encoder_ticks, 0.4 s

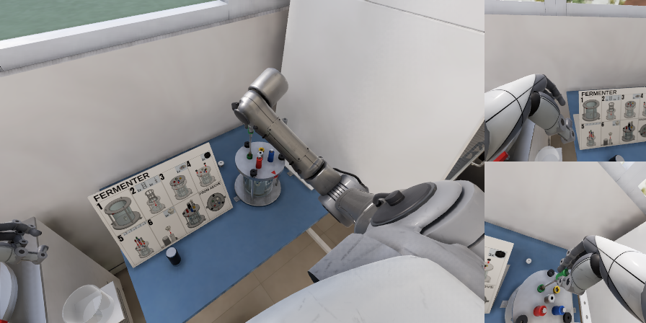R joints 20 33 -5 113 16 -97 37, 619 -413 1106, -1 0 -100, 93 -36 0, 10, tips 16 37 134, 26 60 135, 6 66 136, -11 47 60. L joints 50 80 -85 134 4 -42 132, 538 203 1123, 12 -56 -82, -98 -21 0, 18, tips 16 -27 122, 18 -75 123, 7 -47 80, -11 -43 71. Torso joints 921. Base. Head -34 48. Camera 121 -44 1618, 55 -37 -75, -56 -83 0
2276,2425,1995,3338,2229,943,2473,10,16,37,134,26,60,135,6,66,136,-11,47,60,2616,2959,1076,3576,2090,1575,3553,18,16,-27,122,18,-75,123,7,-47,80,-11,-43,71,921,0,0,2048,1662,2594

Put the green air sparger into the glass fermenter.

2260,2418,1988,3326,2217,971,2473,0,14,63,123,23,49,130,6,48,127,-11,47,60,2616,2959,1076,3576,2090,1575,3553,17,16,-27,122,18,-75,123,7,-47,80,-11,-44,71,921,0,0,2048,1663,2594
